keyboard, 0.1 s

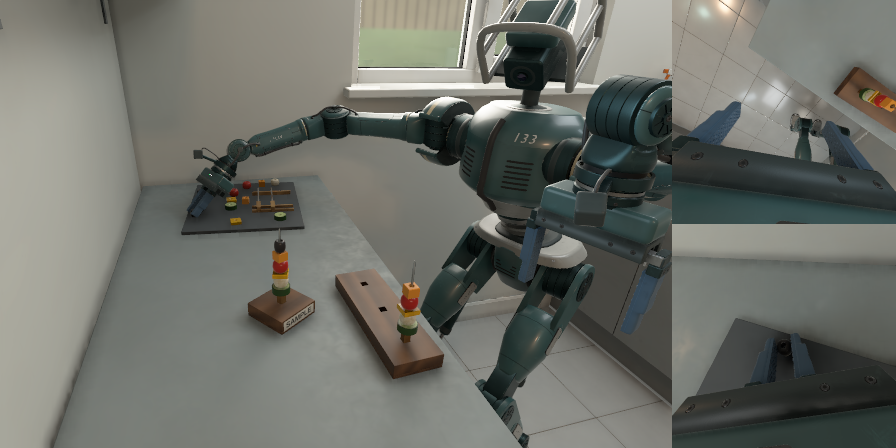R -380 480 1094, -54 70 -46, -64 0 77, 20. L 285 276 417, 0 100 0, -59 0 80, 110. Base. Camera 508, 1 42 91, 100 -3 0

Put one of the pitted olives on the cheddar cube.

R> d1 r14 x3
